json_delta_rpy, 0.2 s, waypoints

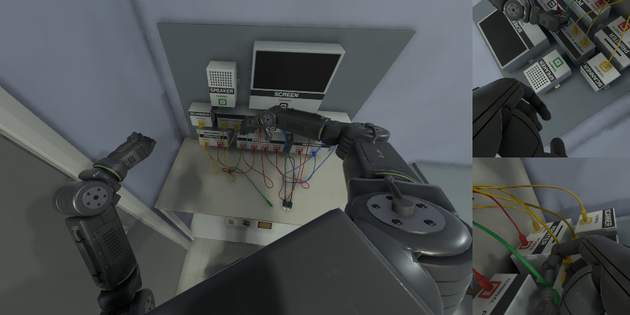R 627 -329 1060, 41 -26 -88, 52 85 -1, 0, tips 15 30 91, 21 43 91, 5 37 58, -8 33 52, -18 33 47. L 540 96 1265, 98 5 -18, -5 100 0, 14, tips 14 -21 90, 14 -58 91, 5 -37 62, -8 -34 55, -18 -33 50. Base. Head -25 52. Camera 122 -34 1603, 56 -26 -79, -42 -91 0

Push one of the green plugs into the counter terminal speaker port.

{"right": {"position": {"x": 1.6, "y": -2.5, "z": 0.0}, "rotation": {"roll": 0.0, "pitch": 0.0, "yaw": 0.1}, "thumb": {"thumb_x": 0.3, "thumb_y": 7.1, "thumb_z": -3.4}, "index": {"index_x": -4.2, "index_y": -4.8, "index_z": -2.9}, "middle": {"middle_x": 0.0, "middle_y": 0.0, "middle_z": -3.0}, "ring": {"ring_x": 0.0, "ring_y": 0.0, "ring_z": -2.0}, "little": {"little_x": 0.0, "little_y": 0.0, "little_z": -2.0}}, "left": {"position": {"x": -0.1, "y": 0.4, "z": 0.0}, "rotation": {"roll": 0.0, "pitch": 0.1, "yaw": 0.0}, "grip": 0.18, "thumb": {"thumb_x": -0.4, "thumb_y": -0.4, "thumb_z": -0.4}, "index": {"index_x": 0.0, "index_y": 0.2, "index_z": -0.1}, "middle": {"middle_x": 0.0, "middle_y": 0.0, "middle_z": 0.1}, "ring": {"ring_x": 0.0, "ring_y": -0.8, "ring_z": -0.7}, "little": {"little_x": 0.2, "little_y": 0.0, "little_z": 0.1}}}
